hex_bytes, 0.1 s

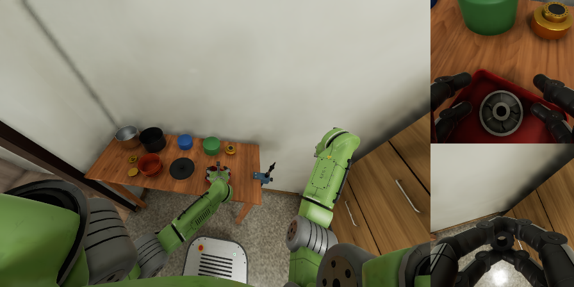R 517 559 378, 48 80 36, 84 -29 -46, 0, tips 19 -3 145, 18 4 146, -18 3 145, -18 -4 145. L 14 744 388, -4 68 73, 100 0 5, 66, tips 18 41 146, 18 -41 146, -18 -43 147, -18 42 147. Base. Head 9 52. Camera 1589, 0 78 62, 100 0 0

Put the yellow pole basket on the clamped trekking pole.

8037FC805800800800FFC8008008008008008008008008008008008008C97FB74880080080079B8008008008008008008008008008007F87F3800800800800800
